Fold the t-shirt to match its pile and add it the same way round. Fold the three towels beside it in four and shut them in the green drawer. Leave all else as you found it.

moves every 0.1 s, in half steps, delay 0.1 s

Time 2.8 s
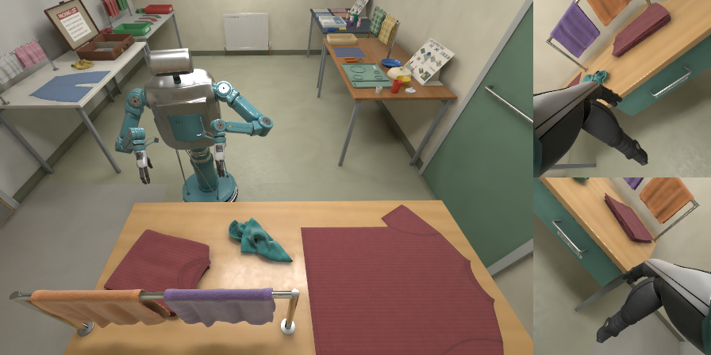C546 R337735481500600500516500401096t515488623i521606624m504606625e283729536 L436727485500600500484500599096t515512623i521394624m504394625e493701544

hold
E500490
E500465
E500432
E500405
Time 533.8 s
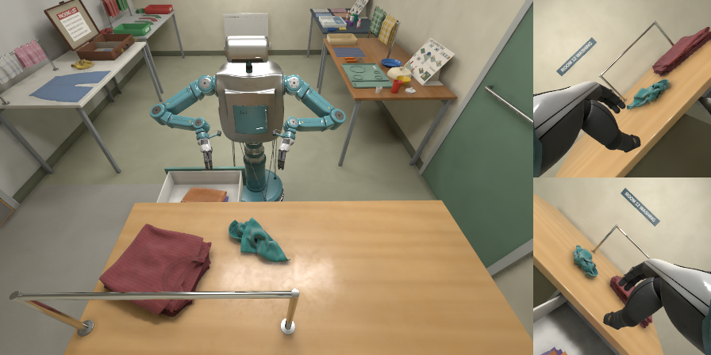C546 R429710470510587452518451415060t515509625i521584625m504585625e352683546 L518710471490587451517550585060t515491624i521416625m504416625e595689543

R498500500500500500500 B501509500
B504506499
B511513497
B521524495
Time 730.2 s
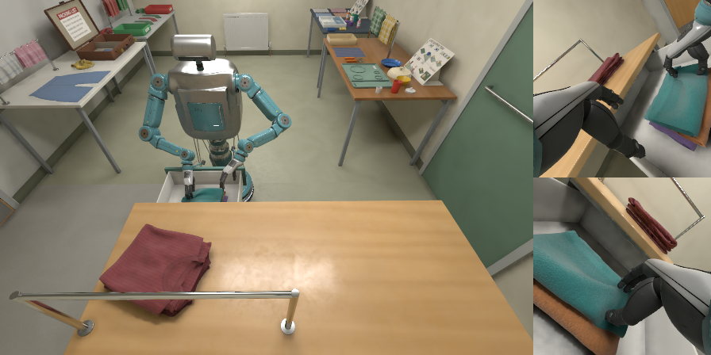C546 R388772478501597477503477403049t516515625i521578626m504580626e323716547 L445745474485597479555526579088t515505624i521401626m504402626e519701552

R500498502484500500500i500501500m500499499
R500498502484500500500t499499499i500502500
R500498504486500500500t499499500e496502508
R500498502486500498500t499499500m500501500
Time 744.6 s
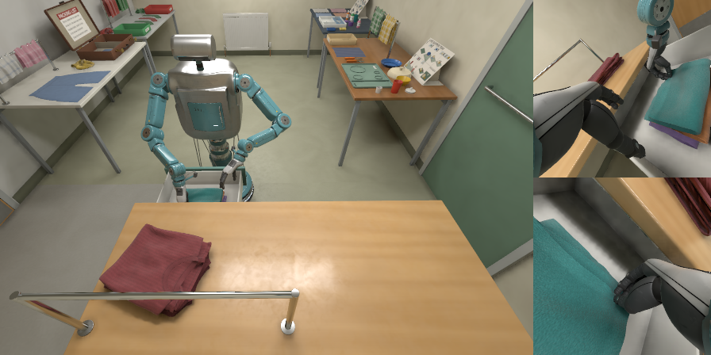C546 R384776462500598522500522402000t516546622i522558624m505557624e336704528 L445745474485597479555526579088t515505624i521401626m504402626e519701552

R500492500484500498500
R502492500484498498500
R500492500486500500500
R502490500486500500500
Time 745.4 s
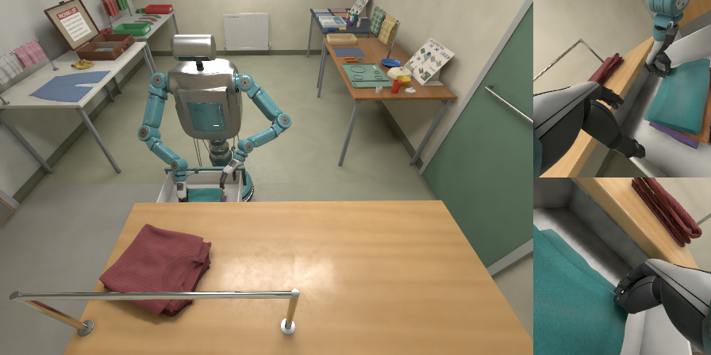C546 R384772461500600501501501400000t516546622i522558624m505557624e330706532 L445745474485597479555526579088t515505624i521401626m504402626e519701552

R500498498498500500500
hold
hold
hold
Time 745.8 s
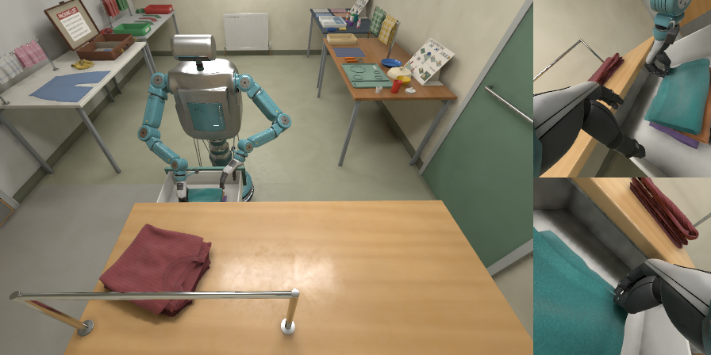C546 R384772461500600500501500400000t516546622i522558624m505557624e329707532 L445745474485597479555526579088t515505624i521401626m504402626e519701552

R502500498496500500500
R502500496494500500500
R504498496494500500500
R504498496492500500500
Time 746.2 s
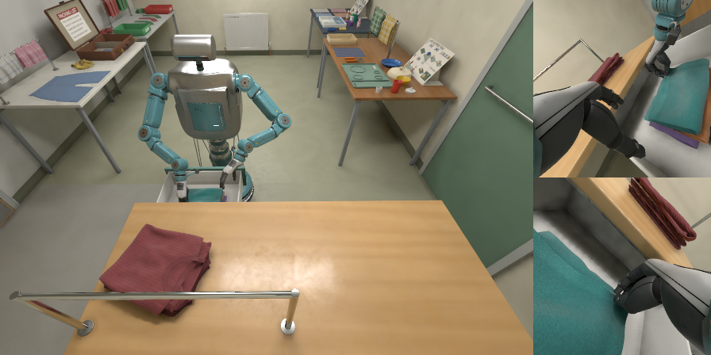C546 R384771460500600497501497400000t516546622i522558624m505557624e330707533 L445745474485597479555526579088t515505624i521401626m504402626e519701552

R504500496490500500500m500496498
R504500494490500500500
R504500494490500500500
R504500494490500498500
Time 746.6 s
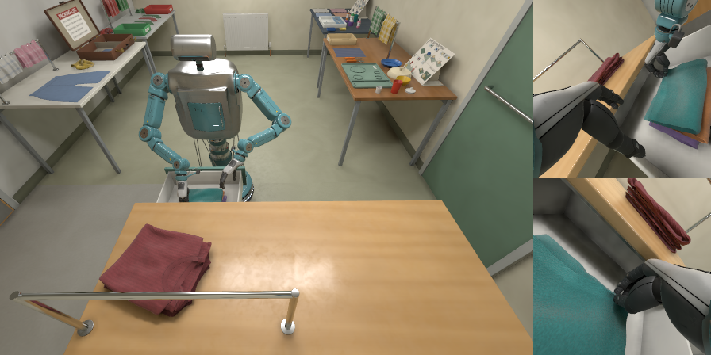C546 R385771459500599489501489401000t516546621i522558624m504557624e330708534 L445745474485597479555526579088t515505624i521401626m504402626e519701552

R504500494492500498500
R502500494492500500500
R502500494490500500500
R504502494490500500500
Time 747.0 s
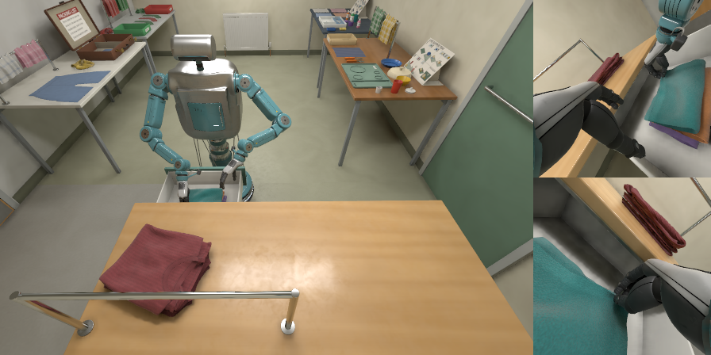C546 R386771457500599484501484401000t516546621i522558624m504557624e330709535 L445745474485597479555526579088t515505624i521401626m504402626e519701552

R504502496492500500500
R502502496494500500500
R500502496496500500500
hold
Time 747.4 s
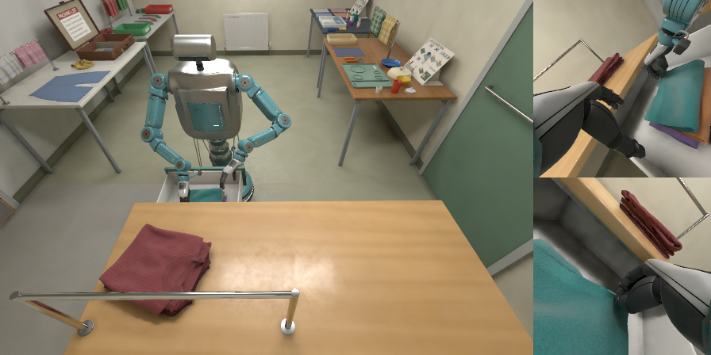C546 R386772456500598478501478402000t516546621i522558624m504557624e331710536 L445745474485597479555526579088t515505624i521401626m504402626e519701552

R500500500
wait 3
Rt501510496i498490497m500497499
R500500500502500500500t501509496
R500500500504500500500t500504498i499493498m500498499
R500500500504500500500t500495501i500499499m500502500
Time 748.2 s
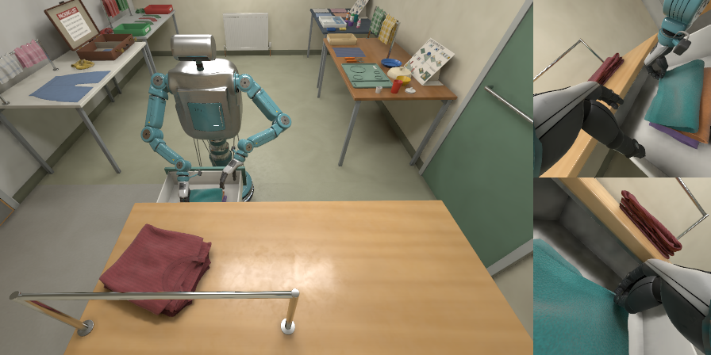C546 R386772456500598479501479402000t516546622i521558625m504556624e331710536 L445745474485597479555526579088t515505624i521401626m504402626e519701552

R500500502t500486502i500505500m500507501
R500500502502500500500t500488503i500503501m500504502
R498500502504500500500t500485502i500509501m500508501
R498498502t500494501i500503501m500503501
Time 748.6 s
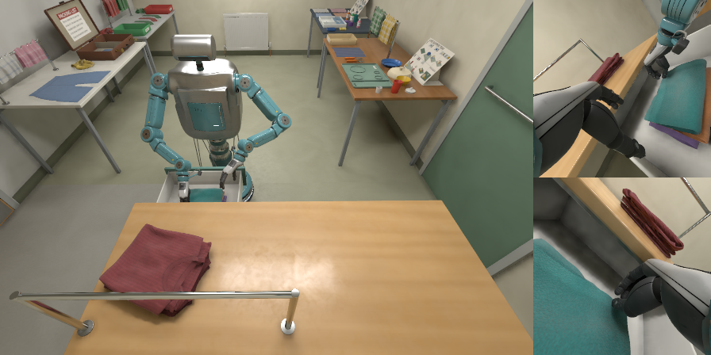C546 R386772456500598481501481402012t515534624i521561625m504562625e331710535 L445745474485597479555526579088t515505624i521401626m504402626e519701552

R500496502502500500500t500493500i500506500m500506500
hold
hold
hold
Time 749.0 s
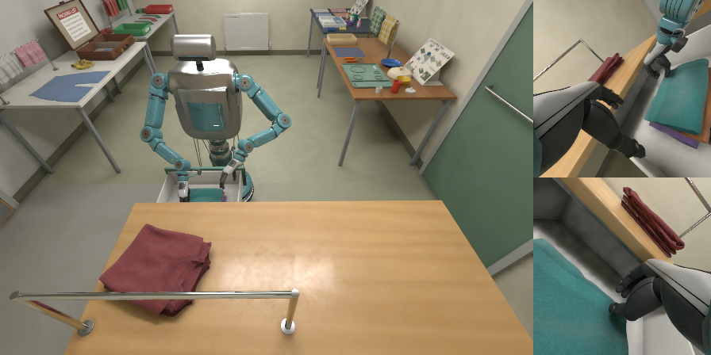C546 R386771457500598482501482402025t515527624i521567625m504567626e331710535 L445745474485597479555526579088t515505624i521401626m504402626e519701552

hold
hold
R500496504
R502492510
R502488516498500500500
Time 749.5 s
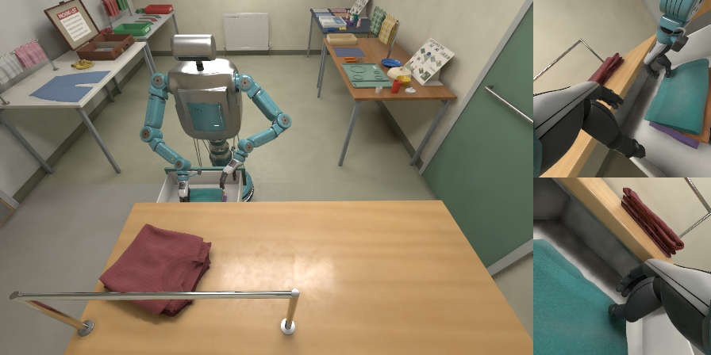C546 R386770458500598482501482402027t515526624i521568625m504568625e330710535 L445745474485597479555526579088t515505624i521401626m504402626e519701552

R500486520
R500484522496498500500
R500480522496496500500
R502480524496494500500e478494504
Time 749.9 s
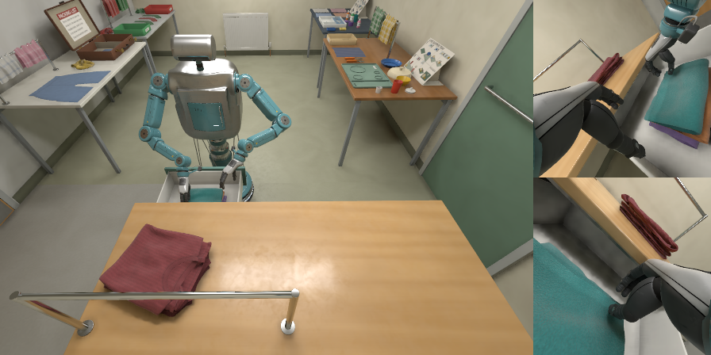C546 R387767462501598480502480402027t515526624i521568625m504568625e328710537 L445745474485597479555526579088t515505624i521401626m504402626e519701552

R500480524496494500500
R502478524496496500500
R500480524498496500500
R500482524498494500500
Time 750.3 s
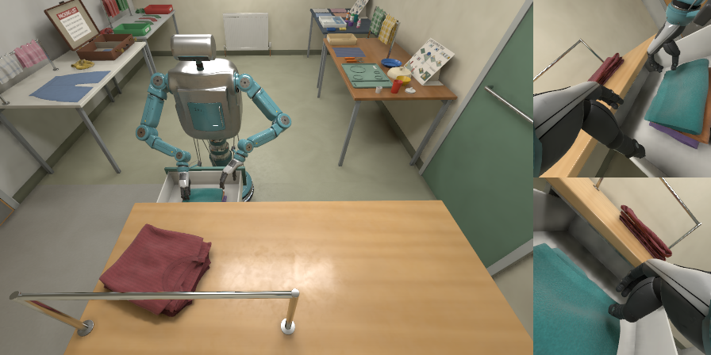C546 R387762467502597477506477403027t515526624i521568625m504568625e322710539 L445745474485597479555526579088t515505624i521401626m504402626e519701552

R500482524496494500500t500501500m500499500
R500482526496494500500i500499500
R498482526498494500500t500502500i500497500m500497500
R498482526498494500500t500504499m500499499
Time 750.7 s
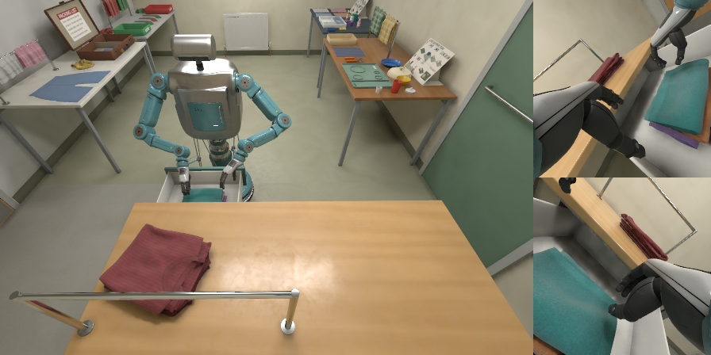C546 R387758472503597475510475404026t515526624i521568625m504567625e319710541 L445745474485597479555526579088t515505624i521401626m504402626e519701552

R498484526496494500500t500502500m500498500
R500484526496492498500t500503500i500498500m500499500
R498484526496492498500t500506499i500496499m500497500
R498484526498494500500t500499500i500499500m500499500
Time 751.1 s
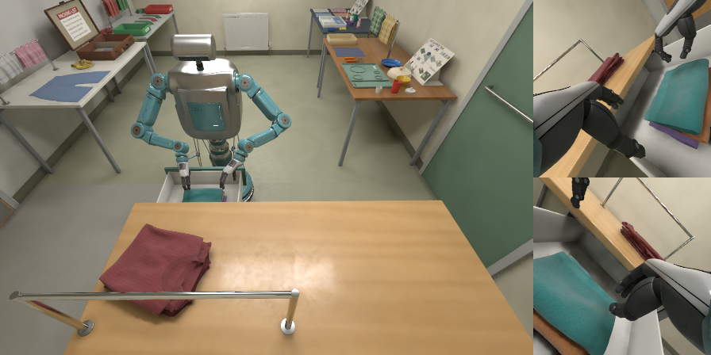C546 R387755478505596472515472405020t515529624i521564625m504565625e314709544 L445745474485597479555526579088t515505624i521401626m504402626e519701552

R498484526498494500500t500504499i500496499m500498499
R500484528496494500500t500499500i500499500m500498500e480492506
R498484528496494500500t500502500m500499500
R498484526496494498500t501507498i500496499m500497499
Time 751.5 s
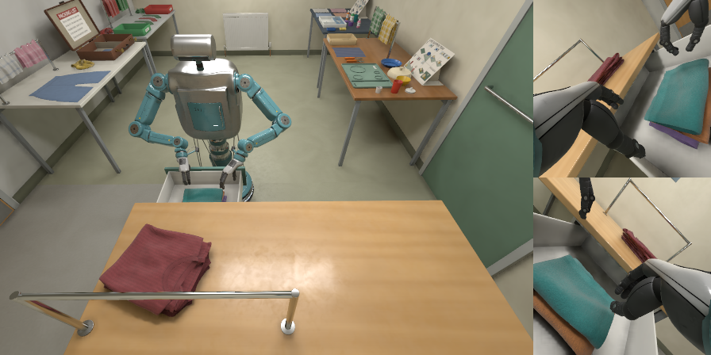C546 R387751484506595470519469407015t515532624i521561625m504563625e309708547 L445745474485597479555526579088t515505624i521401626m504402626e519701552

R498486528498494498500t500502501i500498501m500497501
R498488526498494500500t500501500i500499500m500499500
R498490522498494500500t499496502i500501501m500500501
R498492518498494500500t500499500i500499500m500499500
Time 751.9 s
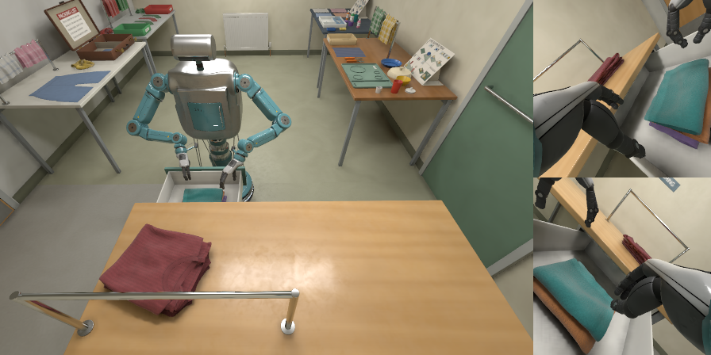C546 R386748489508594468523467408010t516535624i521559625m504561625e307707549 L445745474485597479555526579088t515505624i521401626m504402626e519701552

R498494514498496500500t500505499i500496499m500497499
R500496508t500502500i500499500m500499500
Rt500505499i500497499m500499499
R500500500t499498501i500502501m500501501
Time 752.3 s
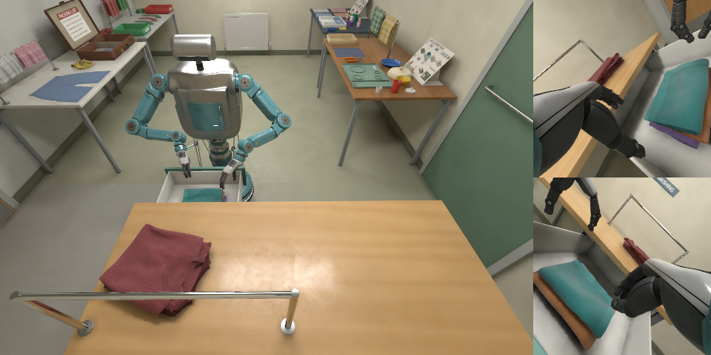C546 R386747492509594467525466409006t516537624i521557625m504559625e305707550 L445745474485597479555526579088t515505624i521401626m504402626e519701552

hold
hold
R498498506498498498500t500499500m500499500 L504496502500498500500
R494496516496498498500t500501500i500499500 L506492504
R490494524492496498500t500501500m500498500 L510490508498496502500
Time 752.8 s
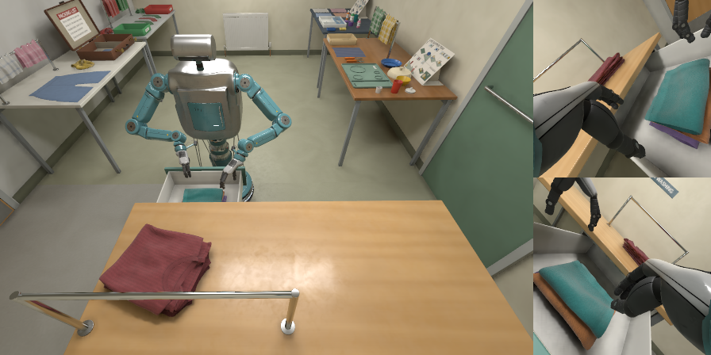C546 R386746493510594466525465410009t515535624i521559626m504559626e303707552 L446744475486597479554526580088t515505624i521401626m504402626e520701553

R486492530490494498500t500502500i500498500m500498500 L512488508498494502500e514490512
R487492534490494496500t500504499i500497499m500498499 L516484510498494500500
R485494536490494496500t500502500i500498500m500498500 L516482510498494500500
R485496538488494496500t500503499i500497499m500498499 L516484510498492502500
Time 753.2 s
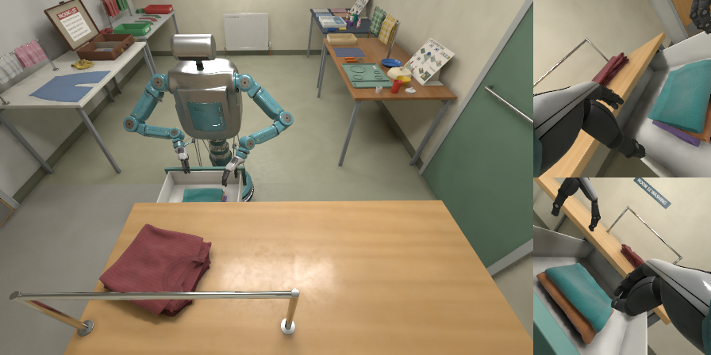C546 R383745500514590460529457414004t515538624i521556625m504557625e298705559 L449740477486596476551527582088t515505624i521401626m504402626e523699556

R487496538488492496500t500500501i500499500m500498500 L516484510498492502500
R487498538490492496500t500503500i500495500m500495500e472486530 L518482512498492500500
R487500538490494496500e474486530 L518484512498494500500
R487500538488494496500t500505500i500496500m500496500e477486534 L516484510498494500500
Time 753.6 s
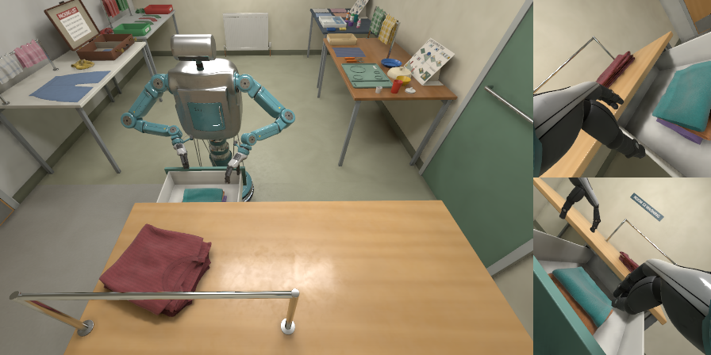C546 R380744507518587454531451419000t515539624i521554626m504554625e293703565 L452737479486596475546529584088t515505624i521401626m504402626e525698558

R487502540490494496500t500505498i500497498m500499499e479486534 L516484512498494502500
R485506542490494494500t501513496i499492497m500497498 L518484512498494502500
R485508542490494494500t501514495i499491496m500496498 L518484512498494500500
R485510544492494496500t501505499i500496499m500499500 L516486512498494500500
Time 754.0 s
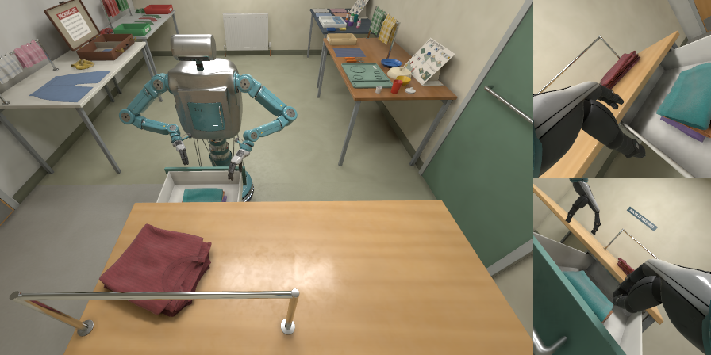C546 R377745517524582447533442425000t514544624i521552625m504551624e288700574 L456733481487595472541531586088t515505624i521401626m504402626e529695563

R487510544492496496500t501502499i500497499 L516486512498494502500
R487512544492496496500t501502499 L518486512498496502500
R487514540490494496500i500497499 L518484512498494500500
R489518534490494496500 L518486512498494500500
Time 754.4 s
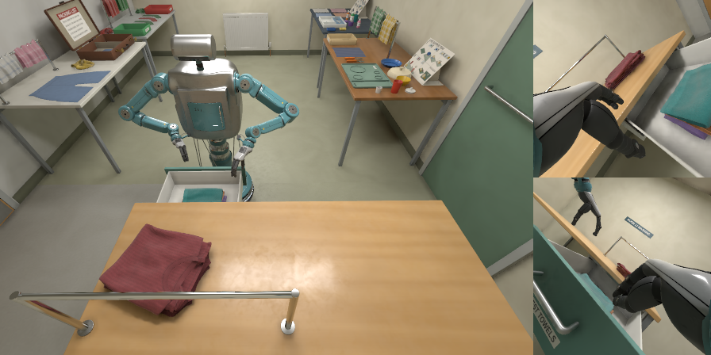C546 R374747526528577443534436431000t515542624i521552626m504551625e285697580 L460730484487594470538533587088t515505624i521401626m504402626e532692566

R490518530492496496500 L518486512498494502500
R490520520492496496500 L518484512498494502500
R490522514492496496500 L518484512498494500500
R492530510492496494500 L520484512496494500500
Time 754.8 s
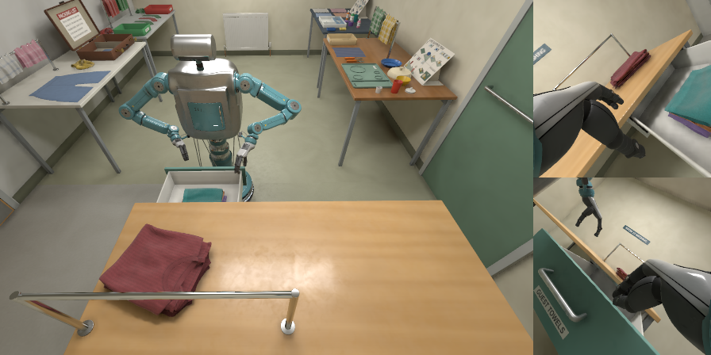C546 R372751531533573439534431436000t515542624i522552626m504551625e285697583 L464727486488594468533535588088t515505624i521401626m504402626e535688570

R494538508492496494500 L522484512496492502500
R494542506490496496500 L522484512498492502500
R494544504492496496500 L520484512498492500500
R494542500494498496500 L518486510498492500500
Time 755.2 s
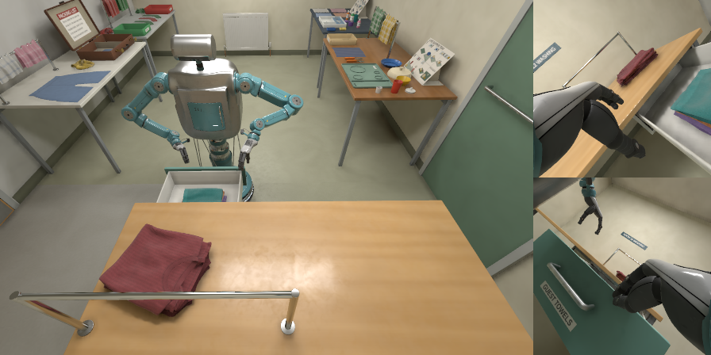C546 R371758532537567436534426442000t515542624i522552626m504551625e287700583 L468723488488593465529537589088t515505624i521401626m504402626e537684573

R494538494496500498500 L514488508498494500500
R496532486496500498500e516518486 L512490506498494500500
R500526480i499497499 L510494504500496500500
R500520480 L506496502500498500500
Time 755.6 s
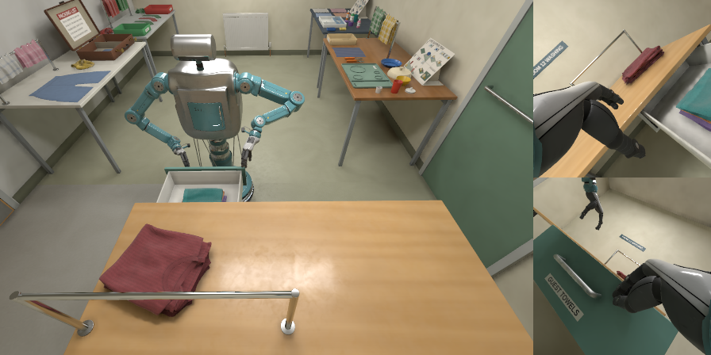C546 R370766530539564434532423444000t515542624i522552626m504551625e291704582 L471721490490593463524538589088t515505624i521401626m504402626e539679575

R500514484 L504496502500498500500
R498508492500500500500
hold
hold
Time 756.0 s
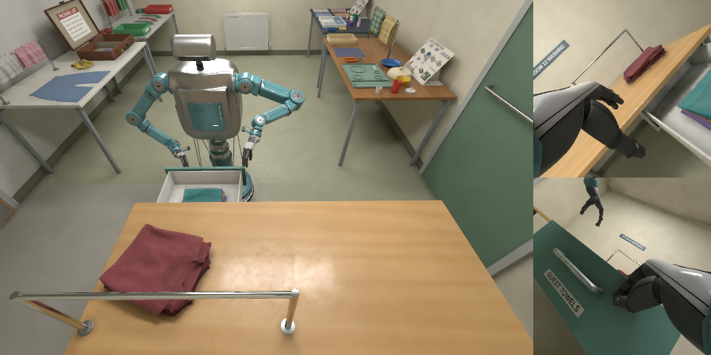C546 R370769528539564434532423445000t515542624i521552626m504551625e292706580 L472720490490593463523538590088t515505624i521401626m504402626e540678575

hold
R500500496
R500500492
R502500490
R502500490
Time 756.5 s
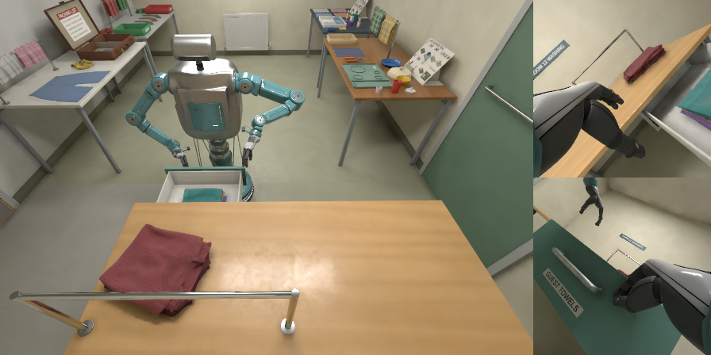C546 R370769527539564434532423444000t515542624i521552626m504551625e292706580 L472720490490593463523538590088t515505624i521401626m504402626e540678575

R500500488i500498499
R500500488
R500500488
R500500486
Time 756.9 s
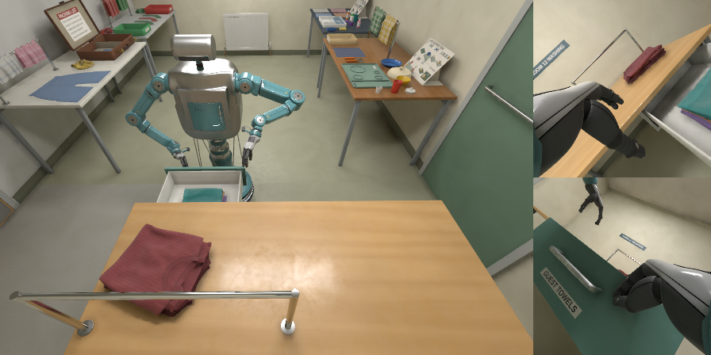C546 R370769525539564434532423445000t515542624i521552625m504549624e293706579 L472720490490593463523538590088t515505624i521401626m504402626e540678575

R500500482t500503499
R498502478
R498502474
R498502474
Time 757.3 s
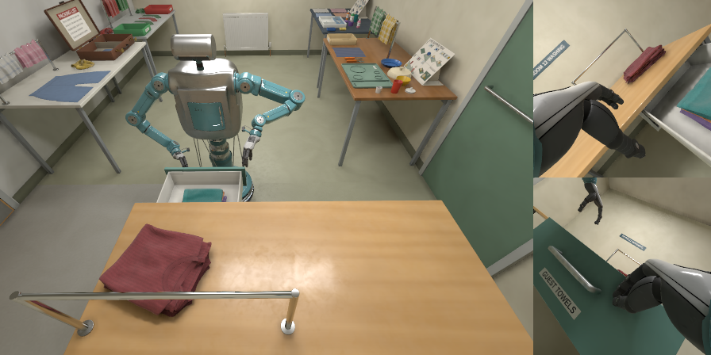C546 R370768523539564434532423445000t515541624i521552625m505547623e293706578 L472720491490593463523538590088t515505624i521401626m504402626e540678575

R498502472
R500502470500502500500
R499502466m499504502
R497502464500502500500i500497500
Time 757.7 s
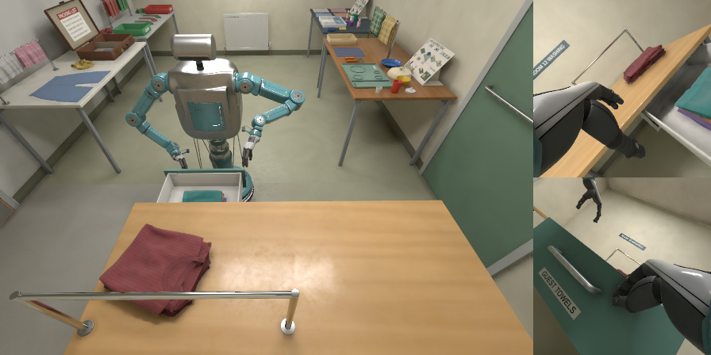C546 R371768519539564433532423445000t515541624i521552625m505547623e293707576 L472720491490593463523538590088t515505624i521401626m504402626e540678575

R497502462i500497499
R497502462500504500500
R497502458
R497502456500504500500
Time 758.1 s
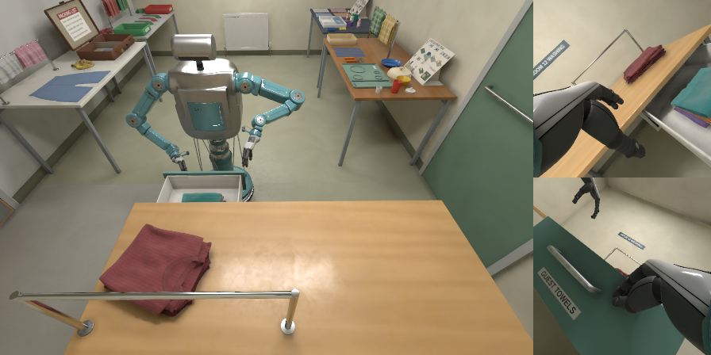C546 R371768514538563433531423445000t515541624i521551625m504547623e294708575 L472720491490593463523538590088t515505624i521401626m504402626e540678575

R497502452498506500500
R497502452498506498500
R497502450498506498500
R497502450498506498500
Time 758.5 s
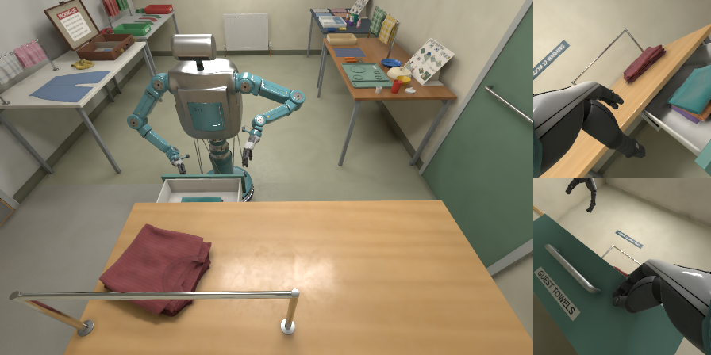C546 R371768506536562430529421445000t515541624i521551625m504547623e297710572 L472720491490593463523538590088t515505624i521401626m504402626e540678575

R497502450498508498500
R495502450498508498500
R495502450498508500500
R495502448498508500500
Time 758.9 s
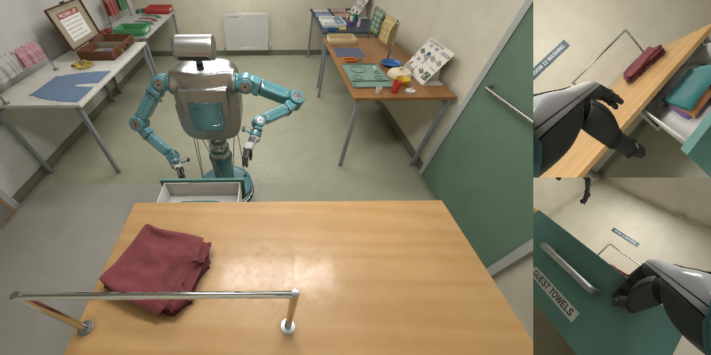C546 R371769498533560427525420446000t515541624i521551625m504547623e301712569 L472720491490593463523538590088t515505624i521401626m504402626e540678575

R495502450498508498500
R495502450498510498500
R495502450498510498500
R495502450498508498500
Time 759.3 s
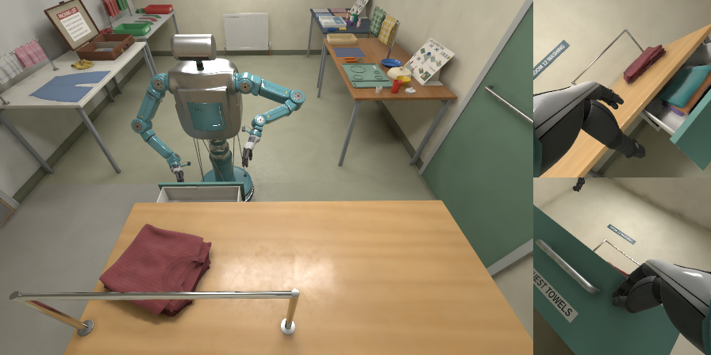C546 R372769489530558424521418446000t515541624i521551625m504547623e305714566 L472720491490593463523538590088t515505624i521401626m504402626e540678575

R495502450498508498500
R495502450498510498500
R495500450496510500500
R495500450496508500500
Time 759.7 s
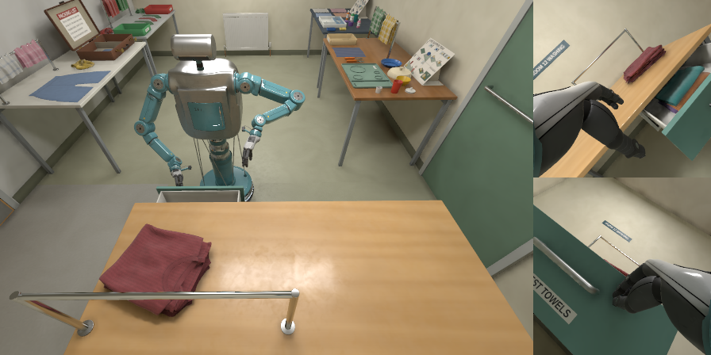C546 R372769481526555421518417448000t515541624i521551625m504547623e310717563 L472720491490593463523538590088t515505624i521401626m504402626e540678575

R495500450498508498500t501503499
R495500450498508498500
R495502450498508498500
R495502450498508498500
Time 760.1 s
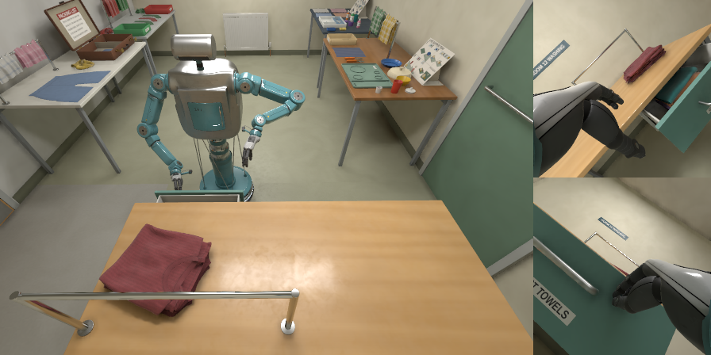C546 R372769474523553419515415449000t515541624i521551625m504546623e313718560 L472720491490593463523538590088t515505624i521401626m504402626e540678575

R495500452498508500500
R493500454498506500500
R493500458498506500500
R493500460500506500500
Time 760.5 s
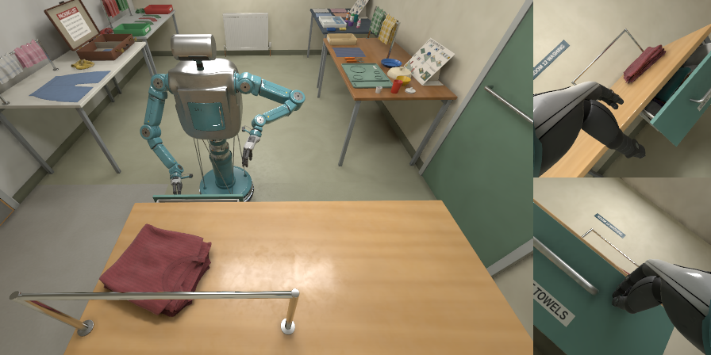C546 R372769466520552417513414450000t515541624i521551625m504546623e319719556 L472720491490593463523538590088t515505624i521401626m504402626e540678575

R495500462500506498500m500504502
R493500464
R494500468498504500500
R496500470
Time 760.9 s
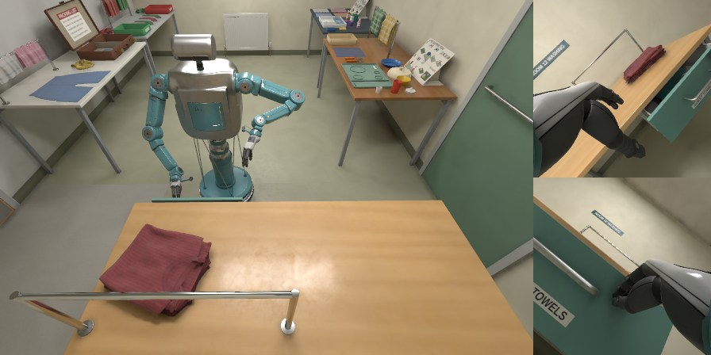C546 R372769461518551416511414450000t515540624i521550625m505547623e323719553 L472720491490593463523538590088t515505624i521401626m504402626e540678575

R496500472
R496500474500502500500
R496500476
R496500476500502500500t500503498
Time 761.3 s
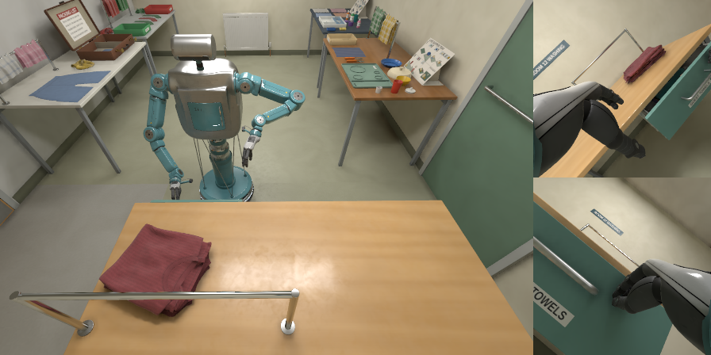C546 R372769457517550415510414451000t515540624i521550625m505547623e326719551 L472720491490593463523538590088t515505624i521401626m504402626e540678575

Ri499500500
Ri500500501
Ri500500501
Ri500501500
